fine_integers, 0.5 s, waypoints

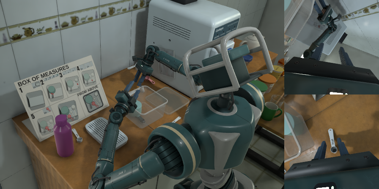R 661 -191 85, 9 41 -91, 98 -22 0, 36. L 491 -14 214, 41 -88 24, 35 39 85, 51. Base. Camera -286 709 956, 57 -57 -59, -67 -74 6
66056,-19089,8507,-22069,-17633,-4885,3636,49137,-1358,21398,11884,5977,-586,5092,0,0,0

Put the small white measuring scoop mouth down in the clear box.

66427,-16627,1312,-21964,-17731,-4848,3636,49107,-1328,21383,11887,5981,-597,5092,0,7,-2
